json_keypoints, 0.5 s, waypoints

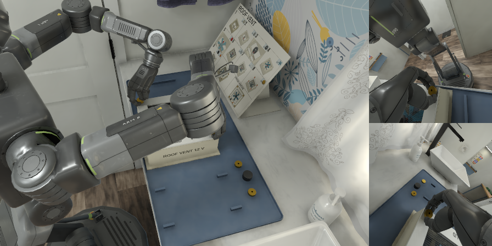R 502 -202 112, 0 0 -100, -32 -95 0, 17, tips 14 32 124, 24 62 125, 6 64 125, -10 43 56, -22 42 51. L 386 72 111, 0 -1 -100, 97 25 0, 17, tips 14 -31 124, 23 -64 125, 6 -62 125, -10 -43 56, -22 -42 51. Base. Camera 38 -630 822, 42 53 -74, 80 -61 2
{"right": {"points": [502.2, -201.7, 232.4, 508.2, -184.7, 112.4, 496.6, -219.6, 112.5], "thumb": [14.3, 31.5, 124.0], "index": [23.9, 62.5, 124.8], "middle": [6.2, 64.1, 125.1], "ring": [-10.4, 43.1, 56.0], "little": [-22.1, 42.0, 50.7]}, "left": {"points": [386.6, 72.7, 231.0, 404.1, 76.7, 110.9, 368.3, 67.3, 111.1], "thumb": [14.1, -30.8, 123.9], "index": [23.2, -63.5, 124.7], "middle": [5.9, -62.1, 124.9], "ring": [-10.1, -43.3, 55.7], "little": [-21.9, -41.8, 51.0]}, "base": [0.0, 0.0, 0.000]}

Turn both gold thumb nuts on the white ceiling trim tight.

{"right": {"points": [502.5, -202.4, 232.3, 506.8, -192.5, 112.3, 498.2, -213.1, 112.4], "thumb": [16.3, 44.6, 120.0], "index": [23.0, 58.3, 123.7], "middle": [6.0, 57.3, 122.8], "ring": [-10.2, 42.4, 55.8], "little": [-21.4, 41.1, 51.5]}, "left": {"points": [385.3, 73.0, 232.1, 396.0, 75.0, 112.1, 374.4, 71.1, 112.1], "thumb": [16.0, -42.9, 120.0], "index": [22.5, -56.2, 123.0], "middle": [6.0, -56.6, 123.0], "ring": [-10.4, -42.8, 55.9], "little": [-21.5, -41.8, 51.0]}, "base": [0.0, 0.4, 0.000]}
